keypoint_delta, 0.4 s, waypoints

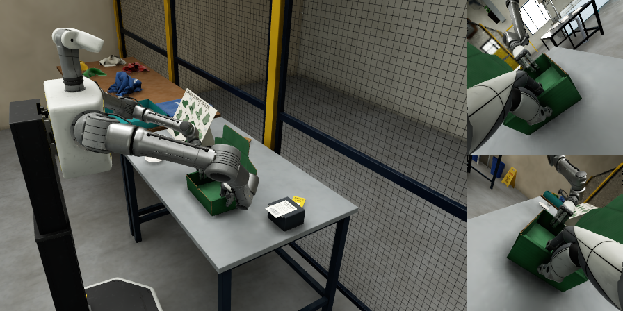R -17 1012 1429, -10 98 18, -49 -21 85, 4, tips 17 39 134, 26 58 136, 4 59 135, -11 46 61. L -146 1015 1654, 12 98 -17, -46 20 86, 4, tips 17 -44 133, 25 -64 134, 7 -63 136, -11 -47 61. Base. Camera 1063, 1 48 88, 100 -2 0

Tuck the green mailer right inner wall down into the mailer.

R501501500501500496496498504t500499500i500501500m500501500r500500501 L500501500498501503503499495t500501500i500499500m500499500r500500500 B500500500
